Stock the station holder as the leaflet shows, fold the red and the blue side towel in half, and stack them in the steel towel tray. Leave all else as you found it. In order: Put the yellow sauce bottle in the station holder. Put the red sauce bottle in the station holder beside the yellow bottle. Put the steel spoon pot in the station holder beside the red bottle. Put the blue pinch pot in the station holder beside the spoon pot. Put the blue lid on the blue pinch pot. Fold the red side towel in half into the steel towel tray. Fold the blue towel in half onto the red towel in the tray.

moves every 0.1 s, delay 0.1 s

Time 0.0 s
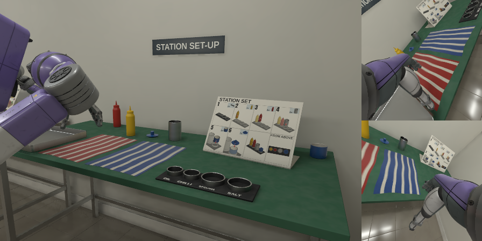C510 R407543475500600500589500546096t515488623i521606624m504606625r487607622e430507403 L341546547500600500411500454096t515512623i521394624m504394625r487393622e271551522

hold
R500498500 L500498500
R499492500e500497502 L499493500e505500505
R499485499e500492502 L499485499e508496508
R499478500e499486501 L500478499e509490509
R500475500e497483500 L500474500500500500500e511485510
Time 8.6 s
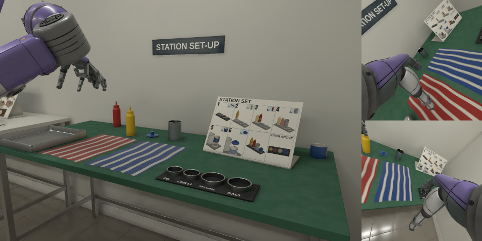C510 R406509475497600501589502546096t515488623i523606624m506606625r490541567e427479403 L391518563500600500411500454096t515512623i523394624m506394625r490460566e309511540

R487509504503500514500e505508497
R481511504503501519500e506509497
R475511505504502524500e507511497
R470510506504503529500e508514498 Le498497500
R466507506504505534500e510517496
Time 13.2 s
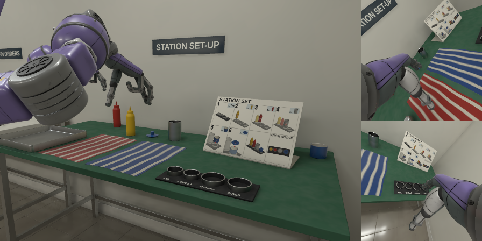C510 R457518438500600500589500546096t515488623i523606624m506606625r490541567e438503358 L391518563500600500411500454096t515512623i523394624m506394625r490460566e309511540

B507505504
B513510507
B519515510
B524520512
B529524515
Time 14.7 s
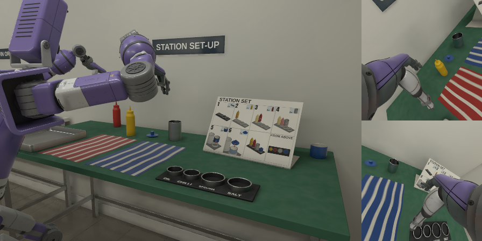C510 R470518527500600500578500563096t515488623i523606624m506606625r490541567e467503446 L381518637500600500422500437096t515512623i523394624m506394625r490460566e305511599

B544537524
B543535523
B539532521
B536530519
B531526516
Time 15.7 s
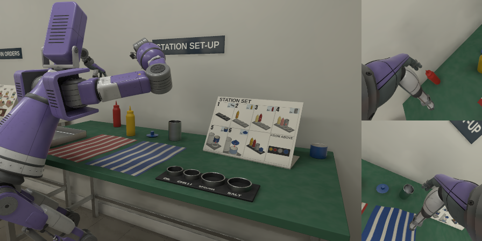C510 R470518581500600500570500571096t515488623i523606624m506606625r490541567e476503500 L369518681500600500430500429096t515512623i523394624m506394625r490460566e298511633

hold
hold
hold
hold
hold
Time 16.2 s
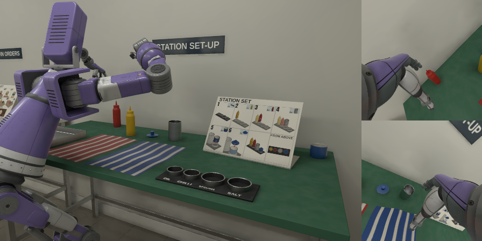C510 R470518581500600500570500571096t515488623i523606624m506606625r490541567e476503500 L369518680500600500430500429096t515512623i523394624m506394625r490460566e298511633

hold
R500500500i500498501 L500500500i500502501
R497501504t500506501i500492501m500494500 L502502503500499500500t500494501i500508501m500506500
R493503509500499500500t500511501m500488500 L505506506500498500500t500489501m500512500
R486506517500497500500t500508501m500489500 L511511512500496500500t500492501m500511500
R480509525500496500500t500506500i501496500m500495500 L515516519500494500500t500494500i501504500m500505500
R473512533500496500500t500504500i500497500r500500499 L520521525500492500500t500496500i500503500
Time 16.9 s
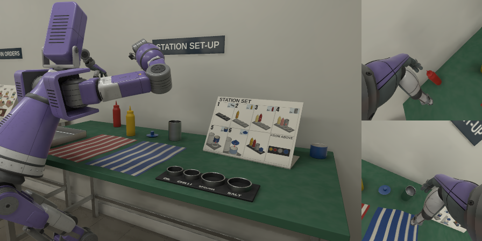C510 R466519586500600500568500573084t515497624i523597625m506595625r490541567e476504506 L372521684500600500433500426084t515503624i523403625m506405625r490460566e301512634

R468514539500495500500t500512501i500494501m500495500r500500497 L524525530500491500500t500488501i500506501m500505500r500500498
R466515541500495500500t500502500i500499500m500499500r500499500e487499540 L527527532500490500500t500498500i500501500m500501500r499500500
R466515542500495500500t500498500r500500501 L526527531501490500500t500502500r500500501
R467514541501495500500 L523523527501492500500i500499499r500500501
R466514541501494500500 L518518522501493500500
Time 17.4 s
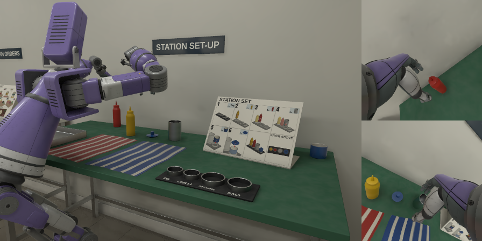C510 R450527606500600499562500579076t515502625i524594626m506593625r490540566e469504527 L384534698500600499446500416076t515498625i524406626m506407625r490460566e316515639

R466514540501494500500 L512512515501495500500
R465515541500494500500i500499500e475502537 L507507509501497500500
R466515541500495500500e473503535 L503504504
R467514540501495500500e471503534 L502501502
R471513535501495500500e473505529 L501501501
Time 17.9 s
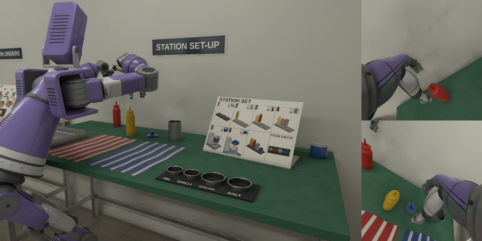C510 R433534628500600499554501584078t515501625i524593625m506594625r490540566e457506547 L389538704500600500451500413078t515499625i523407625m506407625r490460566e322516640

R476510530501496500500e477503522 Le500498500
R483507521501497500500
R490503512
R496502505
R499501502
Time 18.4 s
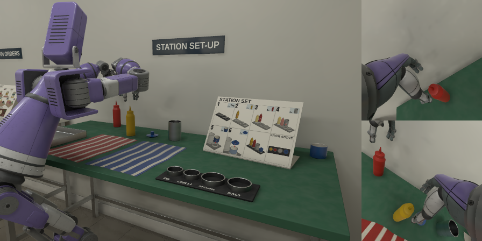C510 R424538640500600500549500587078t515501625i524593625m506594625r490540566e449507554 L390538704500600500451500413078t515499625i523407625m506407625r490460566e322515640

hold
hold
hold
R499504499
R499509497500499501500t500502500i500498500m500497500
R499519496i500499500m500499500
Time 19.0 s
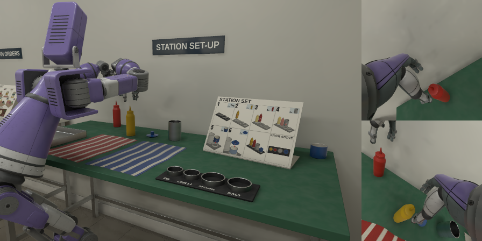C510 R424539640500600500549500587078t515501625i524593625m506594625r490540566e449508554 L390538704500600500451500413078t515499625i523407625m506407625r490460566e321515640

R499528497t500508501i500496501m500496500r500500498
R499538498t500499500i501500500m500499500r500499500
R500542500t500505500i500497500m500497500r500500499e503520499
R500539500t500498499i500501499m500499500r500500501
R500532500t500501500i499500500m500498500
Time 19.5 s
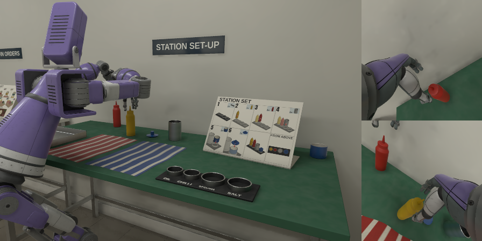C510 R423556639500600500548500587069t515506625i524590626m506590625r490540565e451518553 L390538704500600500451500413078t515499625i523407625m506407625r490460566e322516640

R500522500t500507500i500496500m500494500r500500498
R500514500t500504500m500495500r499500500
R500507500m500495500r500500501
Ri500500499m500499500
Rt500506500i500497500m500496500r500500499
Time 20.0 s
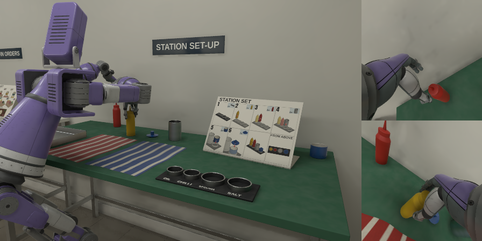C510 R423565639500600500549500587060t515509625i524586626m506584625r490540566e452522552 L390538704500600500451500413078t515499625i523407625m506407625r490460566e322516640

Rt500511499i500495500m500495499r500500497
Rt501516498i499491500m500492498
Rt501515498i499491500m500492499r500500497
Rt501515497i499491499m500489498r500500497
Rt501516497
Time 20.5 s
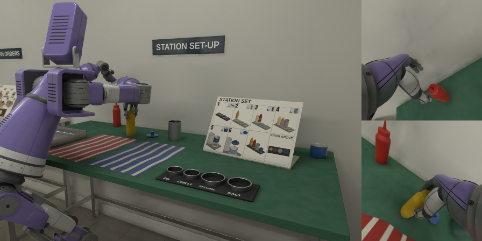C510 R423565639499600500549500587047t515517624i523580625m506579625r490540562e452522552 L390538704500600500451500413078t515499625i523407625m506407625r490460566e322516640

Ri500492499m500489498r500500497
Rm500490498
Rt500517497r500501497
hold
R500498500
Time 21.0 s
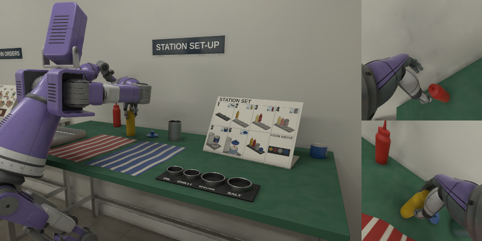C510 R423565639499600500549500587046t516517624i524578625m506578625r490541558e452522552 L390538704500600500451500413078t515499625i523407625m506407625r490460566e322516640

R500494500r500501499
R500487499
R502475496
R505468490r500501499
R512473475e518484484
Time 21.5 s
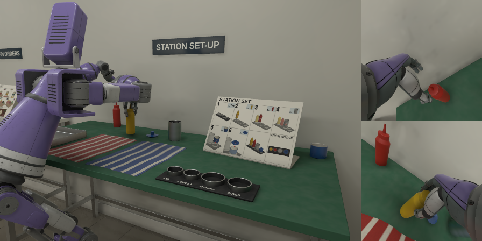C510 R424558638499600500549500587046t515517624i524578625m506578625r490542557e453518551 L390538704500600500451500413078t515499625i523407625m506407625r490460566e322516640

R519485460e529491471
R525494450e535498460
R526498448499500500500e533502457
R526499447e531502453
R525500448e527503452
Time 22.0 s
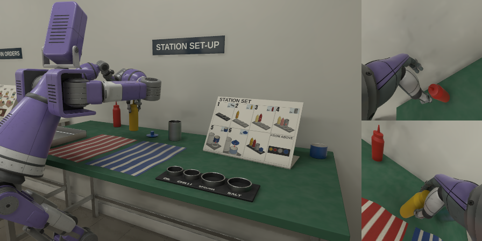C510 R434553616500600500549500587046t515517624i524578625m506578625r490543556e468517532 L390538704500600500451500413078t515499625i523407625m506407625r490460566e321515640

R526500446e524502448
R526500447e520502446
R526500446e517502441
R526499447e512501439
R526499447e507499436
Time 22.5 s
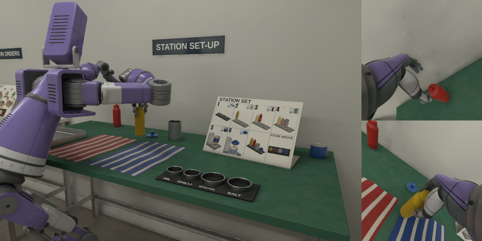C510 R446553588500600500549500587046t515517624i524578625m506578625r490543556e477518502 L390538704500600500451500413078t515499625i523407625m506407625r490460566e321515640

R525500447e501498434
R525500447
R526499447500501500500
R525499448
R526499447
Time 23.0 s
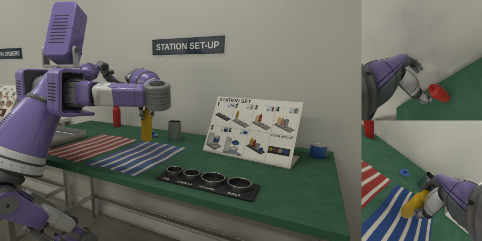C510 R458553561500600501549499587046t515517624i524578625m506578625r490543556e472517466 L390538704500600500451500413078t515499625i523407625m506407625r490460566e321515640

R525498449
R526499448
R526499448
R525499448e455494451
R525499448
